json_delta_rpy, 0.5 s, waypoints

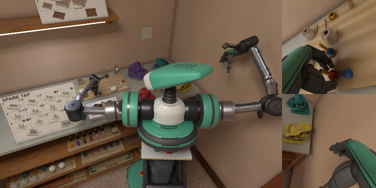R 331 -372 388, 0 0 -100, 100 0 0, 96, tips 15 -12 123, 21 106 124, 4 106 125, -13 107 122, -28 104 102. L 465 538 41, -1 0 -100, -77 -63 0, 24, tips 15 -28 124, 24 -67 125, 6 -67 125, -10 -40 66, -21 -39 59. Base. Camera -566 134 920, 75 2 -66, 2 -100 0

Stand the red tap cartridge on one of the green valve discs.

{"right": {"position": {"x": -0.5, "y": -0.1, "z": 0.1}, "rotation": {"roll": 0.2, "pitch": 0.0, "yaw": 0.0}, "thumb": {"thumb_x": 0.0, "thumb_y": 0.1, "thumb_z": 0.0}}, "left": {"position": {"x": 0.0, "y": 0.0, "z": 0.1}, "grip": 0.10, "thumb": {"thumb_x": -0.3, "thumb_y": -7.8, "thumb_z": 0.0}, "index": {"index_x": 0.0, "index_y": 7.6, "index_z": 0.0}, "middle": {"middle_x": 0.0, "middle_y": 8.1, "middle_z": 0.0}, "ring": {"ring_x": -0.1, "ring_y": 0.1, "ring_z": -0.5}, "little": {"little_x": 0.3, "little_y": 0.0, "little_z": 0.0}}}
